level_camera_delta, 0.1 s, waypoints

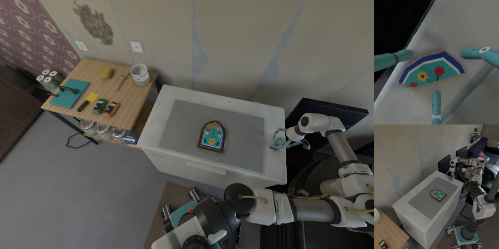R 563 904 340, 0 100 0, -98 0 19, 82, tips 0 -47 199, 42 24 199, -41 24 200. Base. Camera 932, -1 88 47, 100 1 0

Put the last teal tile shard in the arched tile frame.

R500511500500501500491t500505500i497497500m505498500 B500499500
